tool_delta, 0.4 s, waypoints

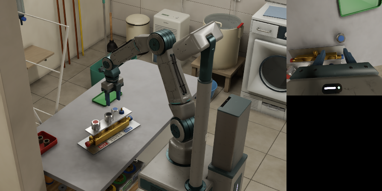R -149 1270 1885, 1 100 -1, 69 0 73, 60. Base. Camera 1387, 0 55 84, 100 0 0

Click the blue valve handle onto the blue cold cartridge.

R527534561501501500500 B500500500
